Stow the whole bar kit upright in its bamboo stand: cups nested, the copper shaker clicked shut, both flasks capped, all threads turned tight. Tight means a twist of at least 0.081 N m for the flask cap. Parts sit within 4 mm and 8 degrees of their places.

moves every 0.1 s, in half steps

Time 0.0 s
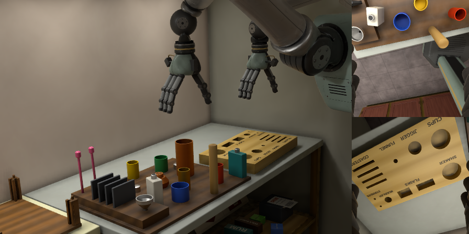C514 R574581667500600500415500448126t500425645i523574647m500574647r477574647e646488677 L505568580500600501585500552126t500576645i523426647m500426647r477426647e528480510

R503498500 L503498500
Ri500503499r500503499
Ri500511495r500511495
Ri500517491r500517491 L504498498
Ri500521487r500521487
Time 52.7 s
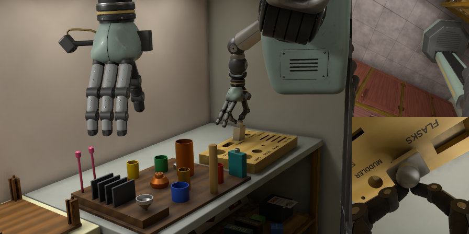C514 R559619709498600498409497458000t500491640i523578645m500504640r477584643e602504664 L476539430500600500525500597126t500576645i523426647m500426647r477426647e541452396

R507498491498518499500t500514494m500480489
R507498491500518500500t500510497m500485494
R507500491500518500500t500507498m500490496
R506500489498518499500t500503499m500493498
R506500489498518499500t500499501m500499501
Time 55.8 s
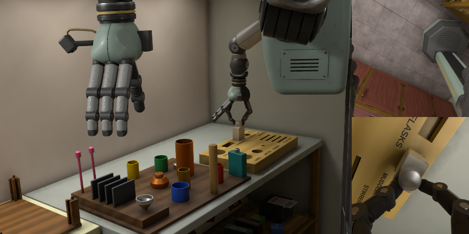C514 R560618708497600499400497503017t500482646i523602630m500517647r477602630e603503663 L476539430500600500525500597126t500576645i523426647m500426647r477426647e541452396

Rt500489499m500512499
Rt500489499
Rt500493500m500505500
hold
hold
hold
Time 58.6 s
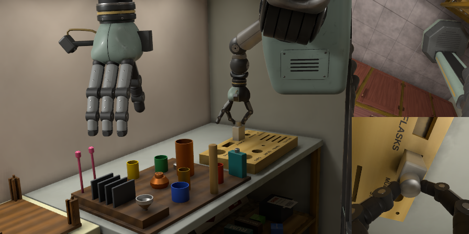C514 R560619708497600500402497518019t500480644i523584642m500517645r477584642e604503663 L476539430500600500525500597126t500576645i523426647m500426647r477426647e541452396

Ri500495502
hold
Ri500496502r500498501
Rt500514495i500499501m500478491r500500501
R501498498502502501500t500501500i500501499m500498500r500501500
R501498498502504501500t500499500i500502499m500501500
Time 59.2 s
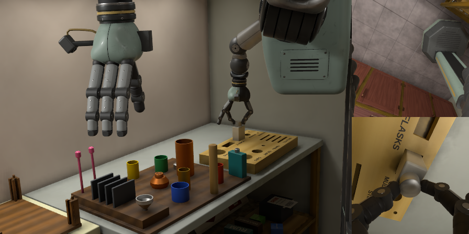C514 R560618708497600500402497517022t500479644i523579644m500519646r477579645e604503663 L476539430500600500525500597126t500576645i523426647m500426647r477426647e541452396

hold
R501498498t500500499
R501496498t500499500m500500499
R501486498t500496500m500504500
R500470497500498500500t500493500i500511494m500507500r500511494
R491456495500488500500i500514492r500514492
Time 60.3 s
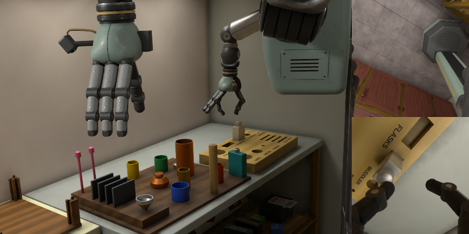C514 R549607703497600499403497478038t500471645i523601631m500527647r477599632e604502663 L476539430500600500525500597126t500576645i523426647m500426647r477426647e541452396

R479498455500442500500
R486498453500442500500
R490496454502442501500
R492496455502442501500
R495498455500442500500
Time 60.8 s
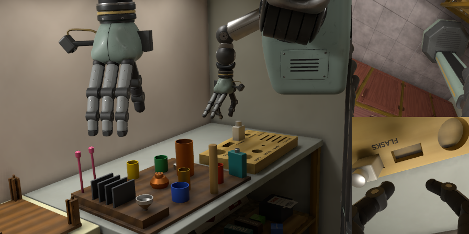C514 R545607691498600498429497429038t500471645i523602629m500527647r477599633e605500663 L476539430500600500525500597126t500576645i523426647m500426647r477426647e541452396

R496498456500442500500
R498498458500442500500
R498498458500442500500
R500500459500440500500
R500500459500440500500
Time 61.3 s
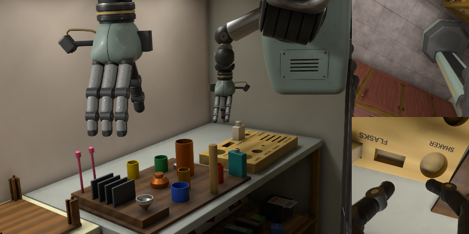C514 R544607679500600497478497402038t500471645i523602629m500527647r477599633e606499663 L476539430500600500525500597126t500576645i523426647m500426647r477426647e541452396

R501500460500442500500
R502500458500442500500
R502500458499442502500e503506500
R501500460499442502500
R503500461500442500500
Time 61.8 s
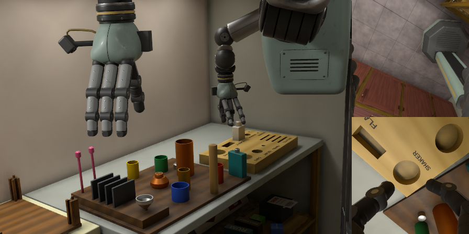C514 R543607669501600497534497406038t500471645i523602629m500527647r477599633e606499662 L476539430500600500525500597126t500576645i523426647m500426647r477426647e541452396

R507502459500442500500
R504502457500442500500
R502500458500442500500
R502500458500442500500
R504502460500440500500
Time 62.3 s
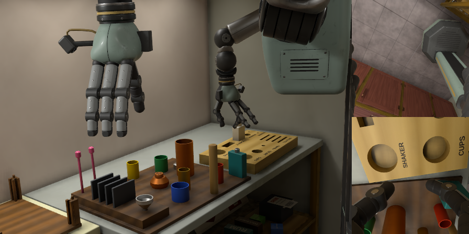C514 R544608657503600498578497438038t500471645i523602629m500527647r477599633e606499663 L476539430500600500525500597126t500576645i523426647m500426647r477426647e541452396

R505504458500442500500
R504504457500442500500
R505504455500442500500
R506504454500442500500
R505504455500442500500
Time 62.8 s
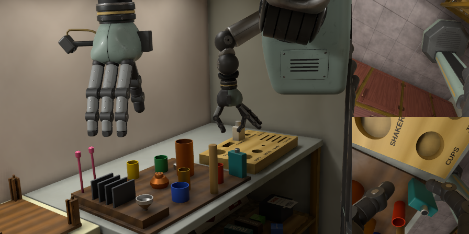C514 R545609646504600500599496490038t500471645i523602629m500527647r477599633e603501663 L476539430500600500525500597126t500576645i523426647m500426647r477426647e541452396

R505504453500442500500
R507504449500442500500
R507506447500442500500
R505508448500444500500
R507510447500448500500
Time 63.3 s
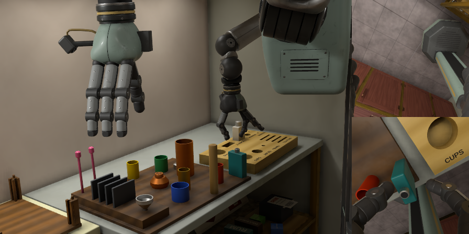C514 R546611632503600501590496544038t500471645i523602629m500527647r477599633e599505664 L476539430500600500525500597126t500576645i523426647m500426647r477426647e541452396

R507512452500456500500
R504514463500470500500
R503512474500482500500
R504506488498492499500
hold
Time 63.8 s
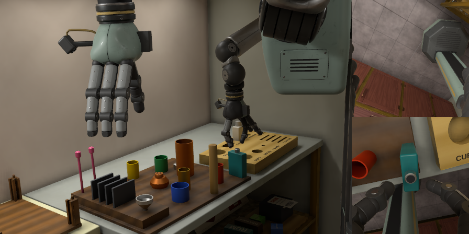C514 R547614623504600502575496566038t500471645i523602629m500527647r477599633e594511665 L476539430500600500525500597126t500576645i523426647m500426647r477426647e541452396

R502498501
hold
R502506501
R502522501502500501500
R503536502
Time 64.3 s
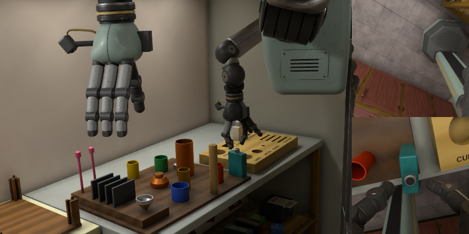C514 R547617624503600502576496565038t500471645i523602629m500527647r477599633e594512665 L476539430500600500525500597126t500576645i523426647m500426647r477426647e541452396

R503546500
R503546500
R503536500
R501522498
hold
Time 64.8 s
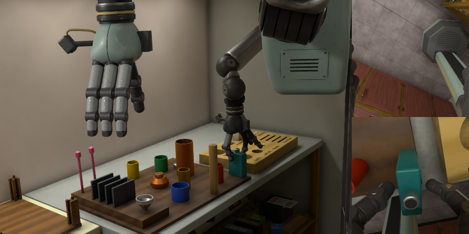C514 R547627624503600502576496565038t500471645i523602629m500527647r477599633e591516665 L476539430500600500525500597126t500576645i523426647m500426647r477426647e541452396

R503500500
hold
hold
Rt500504500m500496500
Rt500507500m500493500
Rt500510500m500490500
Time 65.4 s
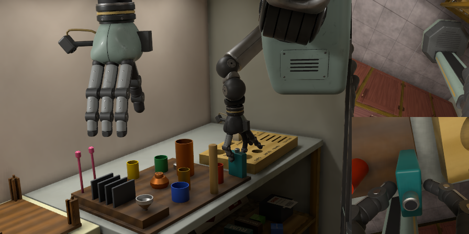C514 R547627624503600502576496565030t500475645i523602629m500523647r477599633e592516665 L476539430500600500525500597126t500576645i523426647m500426647r477426647e541452396

Rt500506500m500495500
Rt500506500m500494500
Rt500503499m500494498
Rt500510496i500497503m500483493r500501499
Rt500517493i500494505m500474488r500498501
Rt500519491i500494505m500472486r500495504
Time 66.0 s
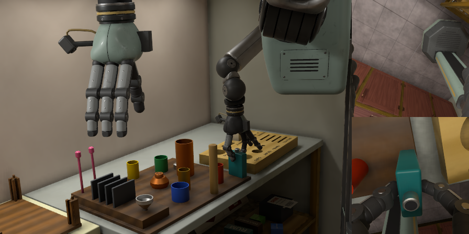C514 R547627624503600502576496565020t500480645i523599632m500517646r477595635e592516665 L476539430500600500525500597126t500576645i523426647m500426647r477426647e541452396

Rt500519492i500494505m500472486r500495504
Ri500494505r500496502
Ri500493505r500498502
Ri500493505r500498501
R502490501500502500500i500493504r500494503
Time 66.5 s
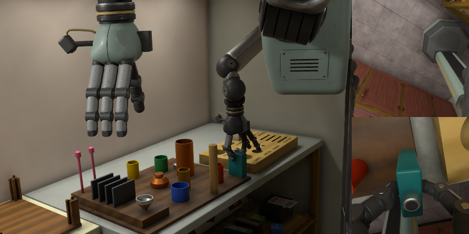C514 R547627624503600502576496565019t500480644i523590639m500518646r477590639e592516665 L476539430500600500525500597126t500576645i523426647m500426647r477426647e541452396

R499472507500504500500i500494504r500495503
R495452522502510501500i500495503m500471486r500494503
R492438542502518501500i500495502r500495503
R491442557500524500500i500498501
R489460563500530500500i500498501r500496502
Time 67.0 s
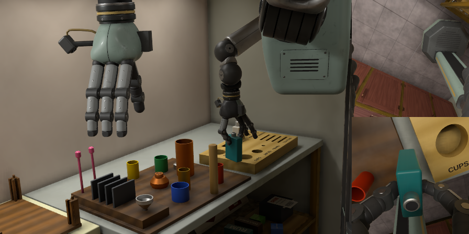C514 R545615634503600502585496553019t500480644i523583643m500518646r477582644e597508665 L476539430500600500525500597126t500576645i523426647m500426647r477426647e541452396

R487478564500534500500i500496502r500498501
R489488563500536500500i500497501
R489494555500534500500
R491494554500534500500i500498501r500499500
R492494552500534500500
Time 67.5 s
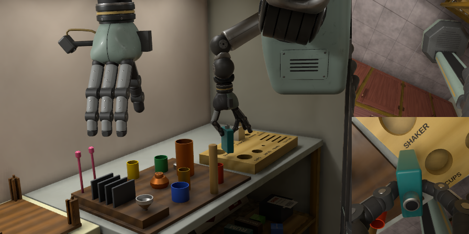C514 R541613651504600501598496522019t500480644i523579645m500518646r477579645e600504664 L476539430500600500525500597126t500576645i523426647m500426647r477426647e541452396

R493494551502534501500
R493494551502534501500r500499500
R493496551500534500500
R496498550500534500500
R496498550500534500500
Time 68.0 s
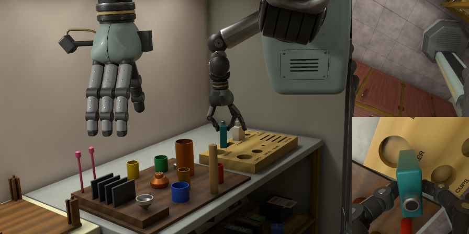C514 R539612665504600500599496489019t500480644i523578645m500518646r477578645e600504664 L476539430500600500525500597126t500576645i523426647m500426647r477426647e541452396

R496496553502536501500
R498498554502534501500
R502498555500534500500
R506500556500534500500
R514502557502534501500
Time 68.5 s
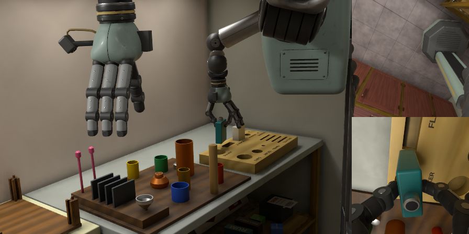C514 R539613681503600498590496457019t500480644i523578645m500518646r477578645e598505664 L476539430500600500525500597126t500576645i523426647m500426647r477426647e541452396

R526504557500532500500
R535508549500528500500
R536514531502520501500
R529514515502512501500
R515506504
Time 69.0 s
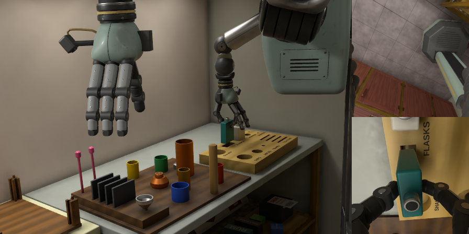C514 R547617691503600498580497440019t500480644i523578645m500518646r477578645e600504664 L476539430500600500525500597126t500576645i523426647m500426647r477426647e541452396

hold
hold
hold
hold
hold
R503500500
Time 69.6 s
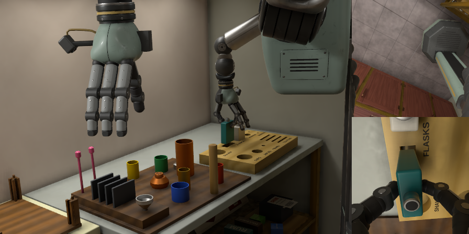C514 R547617691503600498580497440019t500480644i523578645m500518646r477578645e600504664 L476539430500600500525500597126t500576645i523426647m500426647r477426647e541452396

R503504500
R502506497
R502506497
R501506498
R501506498
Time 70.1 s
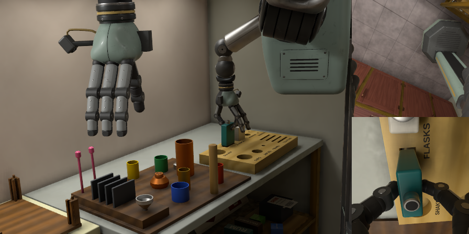C514 R547619691503600498580497440019t500480644i523578645m500518646r477578645e599505664 L476539430500600500525500597126t500576645i523426647m500426647r477426647e541452396

R502506497
R502508497
R502508497
R501506498
R501506498
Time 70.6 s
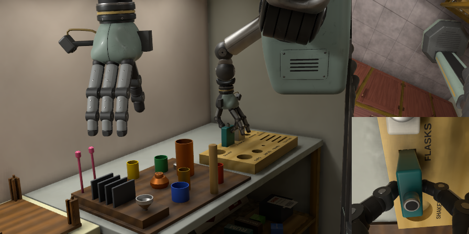C514 R547622691503600498580497440019t500480644i523578645m500518646r477578645e598506664 L476539430500600500525500597126t500576645i523426647m500426647r477426647e541452396

R502506497
R502506497
R501506498
R501506498
R501506498500500500500
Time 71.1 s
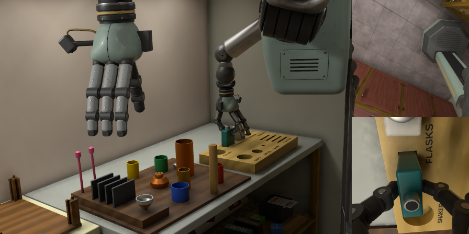C514 R547625691503600498580497440019t500480644i523578645m500518646r477578645e597508665 L476539430500600500525500597126t500576645i523426647m500426647r477426647e541452396

R501506498
R501506498
hold
R501496498
hold
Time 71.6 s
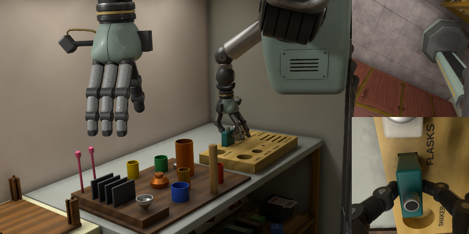C514 R547627691503600498580496440019t500480644i523578645m500518646r477578645e597509665 L476539430500600500525500597126t500576645i523426647m500426647r477426647e541452396

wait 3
R502496497
Rt500517493m500472487
R502498497500502500500t500509497m500486495
Rt500499500m500499500
R501498498500502500500m500501500
hold
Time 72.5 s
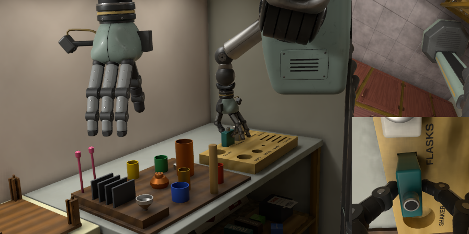C514 R547627691503600498579496439023t500478645i523578645m500519647r477578645e597509665 L476539430500600500525500597126t500576645i523426647m500426647r477426647e541452396

R501498498t500500499m500501500
R502494497t500499500m500501500
R502482497t500495500i500503499m500506500r500503499
R501468498500498500500t500491500i500513492m500508500r500512493
R501446498i500514492r500514492
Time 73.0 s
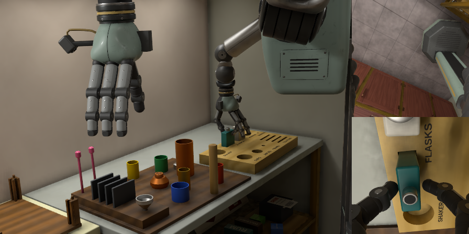C514 R547623691503600498579496439032t500474645i523582644m500524647r477581643e598507665 L476539430500600500525500597126t500576645i523426647m500426647r477426647e541452396

R501422496500498500500t500496500i500514492r500514492
R481430482497496500500i500513491r500511493
R453460460495494503500i500509492r500510493
R432492444492490504500i500504496r500508494
R423516439489486504500i500504496
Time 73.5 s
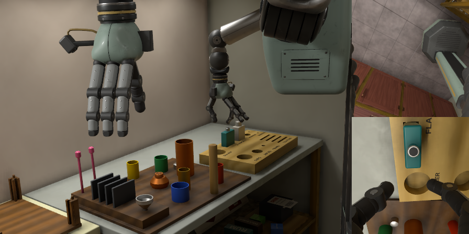C514 R538610683501600495583496444040t500470645i523597634m500528647r477600631e598505665 L476539430500600500525500597126t500576645i523426647m500426647r477426647e541452396

R422528438489484504500i500507494
R425532437488484506500
R426532439488486506500r500502498
R427534437486484504500i500502498
R426536439486484504500
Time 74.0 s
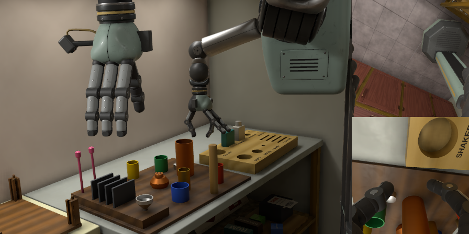C514 R516620666499598482590493458040t500470645i523604628m500528647r477601631e582519665 L476539430499600500525500597126t500576645i523426647m500426647r477426647e541452396

R426538442489486504500
R429540441490488503500
R432540444490488503500
R446536455493492502500
R464530469496494502500
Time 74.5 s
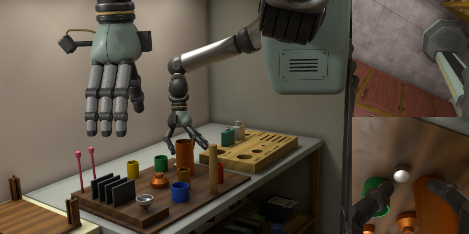C514 R497631651499596473595492469040t500470645i523603629m500528647r477601631e564532659 L476539430500600500525500597126t500576645i523426647m500426647r477426647e541452396

R482520484
hold
R501500498
hold
hold
